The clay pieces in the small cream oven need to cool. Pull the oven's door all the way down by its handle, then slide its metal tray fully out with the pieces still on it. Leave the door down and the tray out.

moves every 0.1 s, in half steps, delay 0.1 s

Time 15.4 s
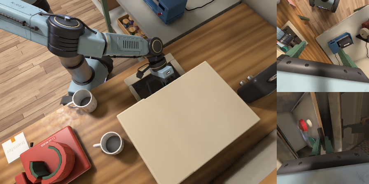C568 R532672313541568439463573557015e447598332 L501592412500600501519499598110e472553479

R498504502500500502495
hold
R497504505
R491504514
R483504526
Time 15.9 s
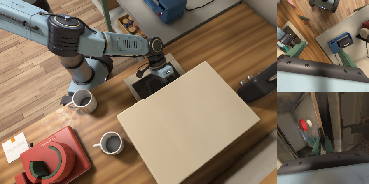C568 R532672314540568439463573557015e447598332 L501592412500600501519499598110e472553479

R474504540
R467504554
R459504566
R454504571
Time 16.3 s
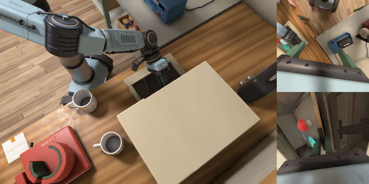C568 R526672323540568439463573557015e447595330 L501592412500600501519499598110e472553479

R453504574500498500500
R454504573
R459504564
R465504555
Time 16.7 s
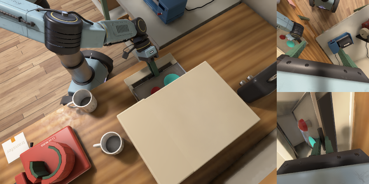C568 R516672338541568438463574557015e448593331 L501592412500600501519499598110e472553479

R474504542502500502500
R480504531
R485504524
R488504519
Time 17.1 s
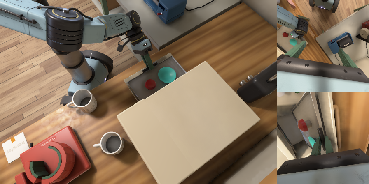C568 R511672345540568439463573557015e448593333 L501592412500600501519499598110e472553479

hold
hold
R495500507500500500520
R494496511
